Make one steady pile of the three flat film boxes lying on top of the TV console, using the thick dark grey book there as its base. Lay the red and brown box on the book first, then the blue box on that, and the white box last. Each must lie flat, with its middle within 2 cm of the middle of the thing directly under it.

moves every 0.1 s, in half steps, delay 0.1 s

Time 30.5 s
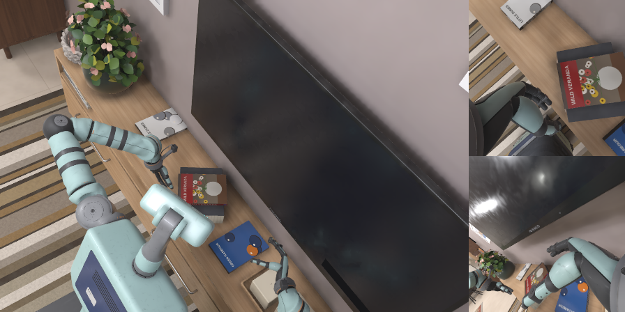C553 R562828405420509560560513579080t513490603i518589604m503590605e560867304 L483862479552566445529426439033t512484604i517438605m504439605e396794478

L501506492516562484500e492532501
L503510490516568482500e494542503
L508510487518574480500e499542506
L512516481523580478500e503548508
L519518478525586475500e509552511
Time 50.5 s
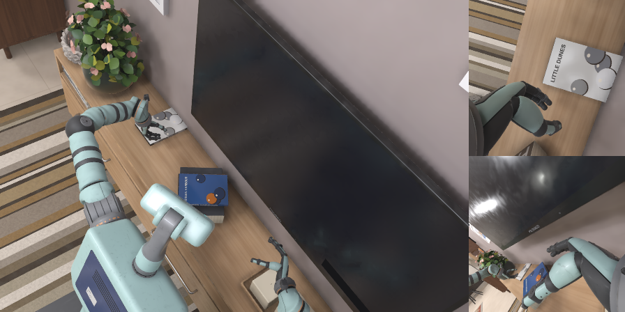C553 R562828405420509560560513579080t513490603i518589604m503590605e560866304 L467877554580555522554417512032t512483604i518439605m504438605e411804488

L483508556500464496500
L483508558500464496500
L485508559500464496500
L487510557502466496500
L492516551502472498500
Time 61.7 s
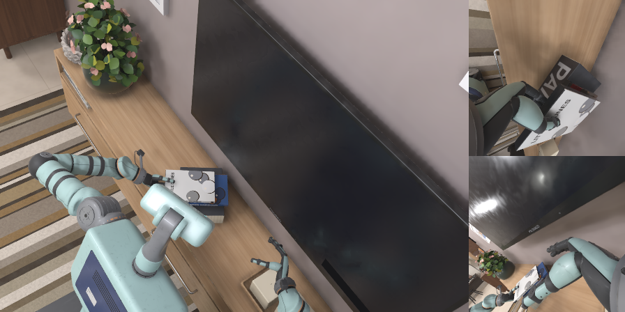C553 R562828405420509560560513579080t513490603i518589604m503590605e560866304 L486878492598485488485401501012t513478605i518453605m503453605e382827465

Lt500502500i500497500m500497500
Lt500507500i500488500m500489500
Lt500507500i500484499m500488500
Lt500504500i500487499m500490500
Lt500501500i500495500
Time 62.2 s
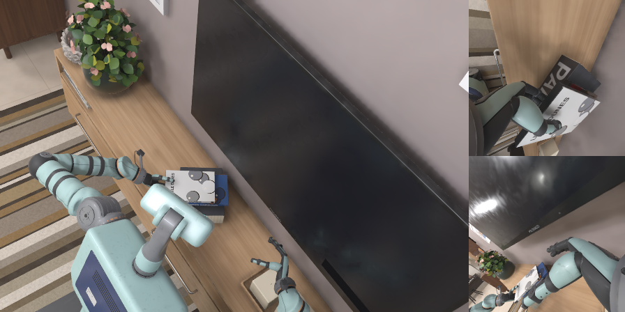C553 R562828405420509560560513579080t513490603i518589604m503590605e560866304 L486878492598485488485401501033t512484604i518438604m503440605e382827465

Lt500499500i500501501
hold
hold
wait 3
L498502500
hold
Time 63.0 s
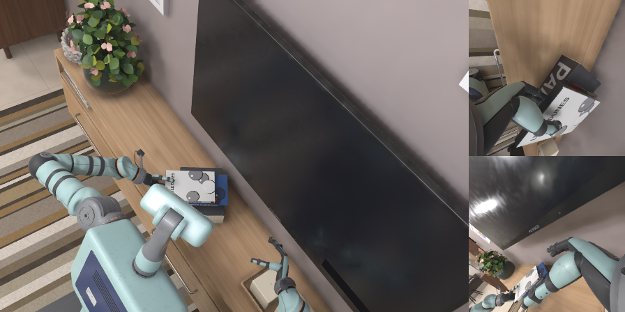C553 R562828405420509560560513579080t513490603i518589604m503590605e560866304 L486878492598485488485401501032t513483604i518439605m503438605e382827465

hold
hold
L486500498
L470502499
L452502497
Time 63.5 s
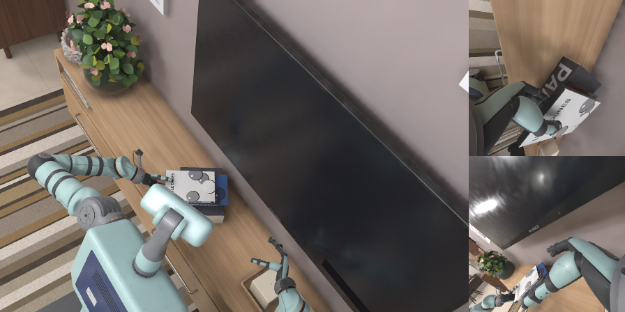C553 R562828405420509560560513579080t513490603i518589604m503590605e560866304 L483879492598485488485401501032t513483604i518439605m503438605e381827464

L442500493502500502500
L451496492501500508500
L466494494502500516500
L487492494503500527500
L501488492502498532500
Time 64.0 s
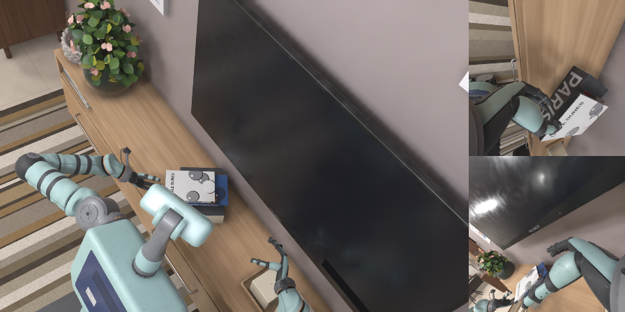C553 R562828405420509560560513579080t513490603i518589604m503590605e560866304 L471878491599498488498400499032t513483604i518439605m503438605e376814461

L505484491502498534500
L507486491502498536500
L512488487502500532500e554416536
L512490487501500530500e525466513
L505490491502498532500e511488505
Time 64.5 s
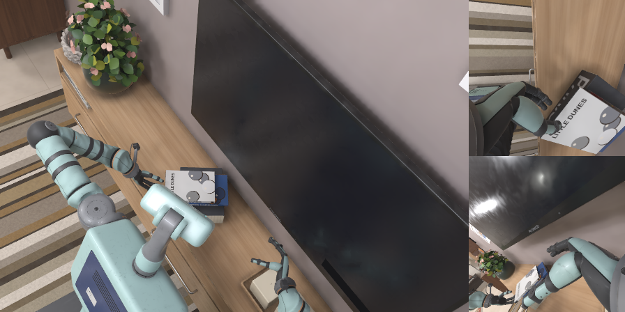C553 R562828405420509560560513579080t513490603i518589604m503590605e560866304 L474875488596527489527404497032t513483604i518439605m503438605e387792470

L505490494504496535500e509494507
L510488497504496535500e518500516
L518494498504498537500e533508528
L530496497504498535500e550506538
L540498499503500529500e562500541
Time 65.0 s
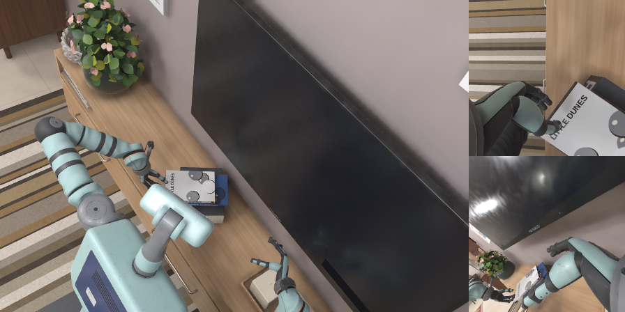C553 R562828405420509560560513579080t513490603i518589604m503590605e560866304 L477873487581558492557418495032t513483604i518439605m503438605e392791474

L544500499502500518500e564496538
L546502499
L546500501500498502500
L546500499
L534502500
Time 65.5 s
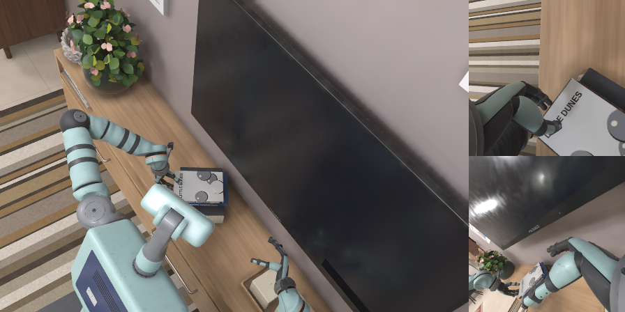C553 R562828405420509560560513579080t513490603i518589604m503590605e560867304 L489873488574567494567426495032t513483604i518438605m503438605e409790483

L514502500
hold
hold
L498500498t500501500i500499500
L493490493t500506500i500494500m500494500
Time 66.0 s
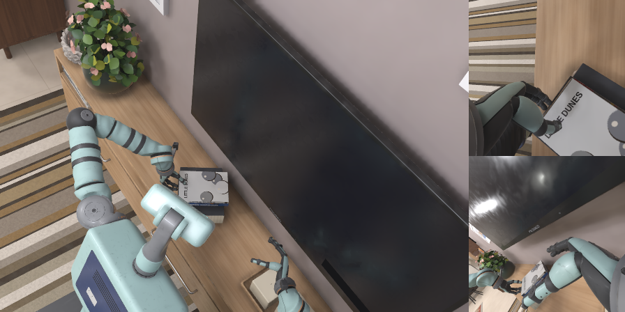C553 R562828405420509560560513579080t513490603i518589604m503590605e560867304 L492873488574567494567426495032t513483604i518438605m503438605e413789485

L485480488t500512500i500488500m500488500
L473468489500498498500t500516500i500484500m500484500
L460462493500494498500t500514500i500486500m500486500
L448468512500486500500
L440476533500478500500
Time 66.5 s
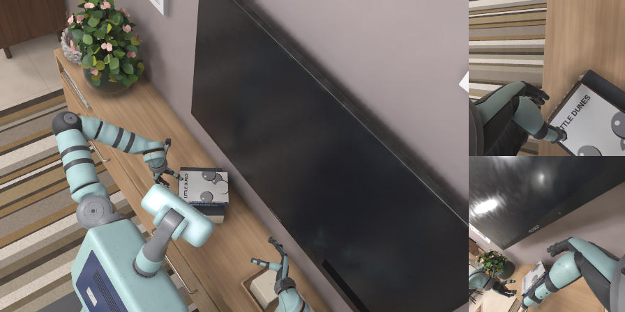C553 R562828405420509560560513579080t513490603i518589604m503590605e560867304 L483864488575566498566425498068t512500605i518420606m503420605e399792479

L432482549500472500500
L429486554500470498500e442528461
L429488556500470498500e446534462
L429488556502470500500e456528465
L429488556502470500500
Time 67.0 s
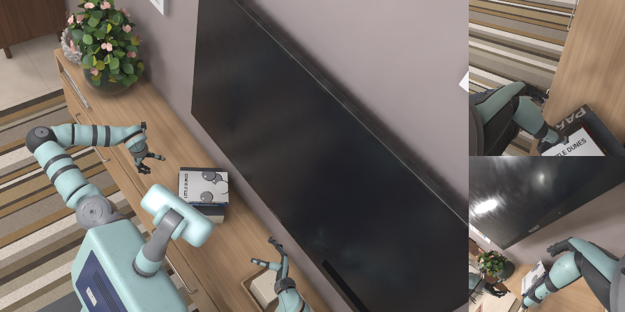C553 R562828405420509560560513579080t513490603i518589604m503590605e560867304 L466860502574565516564424515070t512502604i518419606m503419605e385798470

L429486556500468498500
L429486556500468498500
L433486555502470500500
L447490542502478500500
L465494526502484500500
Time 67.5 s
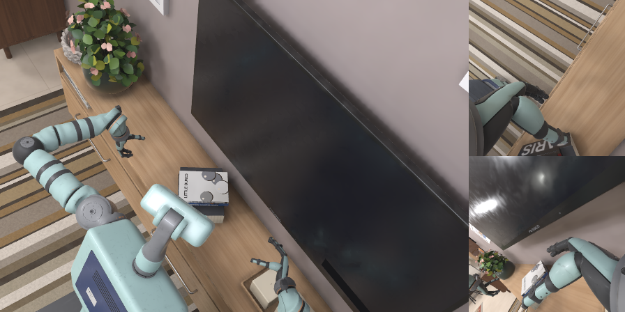C553 R562828405420509560560513579080t513490603i518589604m503590605e560867304 L447856518567564537556423532070t512502604i518419606m503419605e377802462

L483496512
hold
hold
L500502498
hold
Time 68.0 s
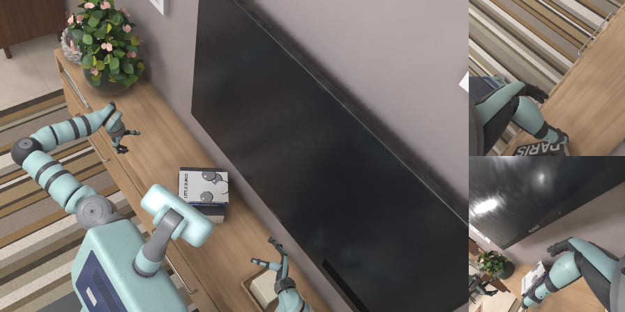C553 R562828405420509560560513579080t513490603i518589604m503590605e560867304 L444856521565564541554423534070t512502604i518419606m503419605e376802460

hold
hold
L500500498
hold
hold
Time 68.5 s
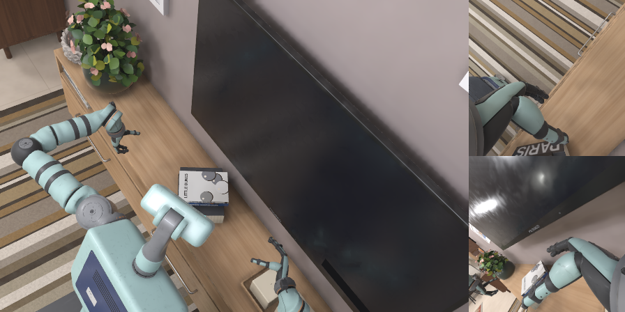C553 R562828405420509560560513579080t513490603i518589604m503590605e560867304 L444856521565564541554423534070t512502604i518419606m503419605e376802461

done
